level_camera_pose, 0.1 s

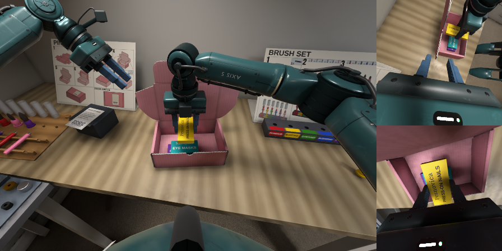R -8 328 353, 1 100 0, 100 -1 4, 49. L -192 203 426, 61 79 1, 4 -2 -100, 40. Base. Head 0 42. Camera 1220, 0 67 74, 100 0 0
R498582338501600500600499504049 L452551356561579501504498400040 B500500500 E500500

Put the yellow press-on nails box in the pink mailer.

R496582338500600500600500505043
